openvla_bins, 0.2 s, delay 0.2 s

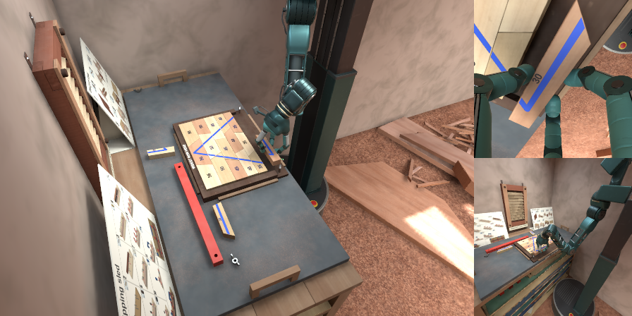R 124 -38 1126, -10 70 71, 92 -21 33, 33, tips 0 -31 153, 19 11 150, -18 11 150. Base. Camera 872, 1 -69 -72

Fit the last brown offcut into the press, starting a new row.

128 134 134 128 128 128 31 128 128 128 128 128 128 128 128 128 128 128 128
